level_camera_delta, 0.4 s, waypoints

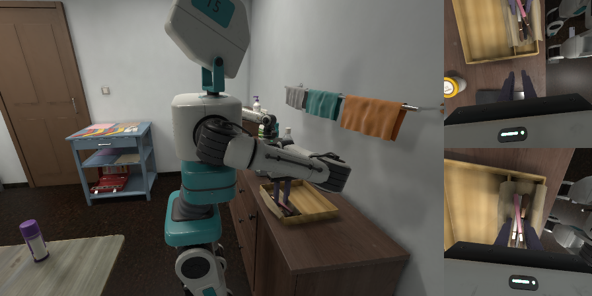R 252 556 798, 0 100 0, -98 0 -20, 33. L 246 497 1005, 3 97 -24, -98 -2 -20, 20. Base. Camera 588, -1 35 94, 100 2 0

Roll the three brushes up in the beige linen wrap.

R500498500500500500490 L500500500500500500500
